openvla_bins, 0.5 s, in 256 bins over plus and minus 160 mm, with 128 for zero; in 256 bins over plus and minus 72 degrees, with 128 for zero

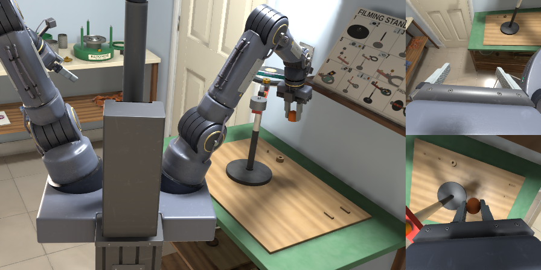R 317 -68 1664, 6 83 56, 80 29 -52, 30. L -441 -214 1527, 47 38 80, 54 58 -60, 110. Base. Camera 1717, 10 -89 -44

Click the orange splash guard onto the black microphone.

91 44 93 132 124 126 1 128 128 128 128 128 128 255 128 128 128
